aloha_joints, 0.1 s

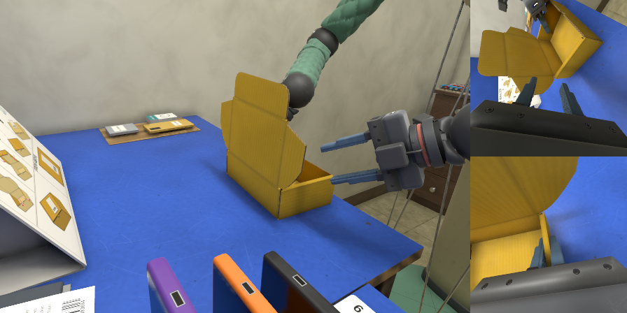R joints 20 37 -57 103 3 -56 56, 709 -151 839, 66 10 -74, 15 -99 1, 9. L joints -3 24 -18 110 57 -44 44, 656 113 932, 55 -70 -46, -22 41 -89, 46. Torso joints 945. Base. Camera 979 497 1145, -32 -86 -40, -94 34 3
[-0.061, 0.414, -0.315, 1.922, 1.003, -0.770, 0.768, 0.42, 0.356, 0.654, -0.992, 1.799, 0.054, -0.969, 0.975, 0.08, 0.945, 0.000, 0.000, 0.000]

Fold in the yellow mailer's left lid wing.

[-0.059, 0.376, -0.258, 1.905, 1.074, -0.854, 0.981, 0.42, 0.356, 0.654, -0.992, 1.799, 0.052, -0.970, 0.975, 0.00, 0.945, 0.000, 0.000, 0.000]
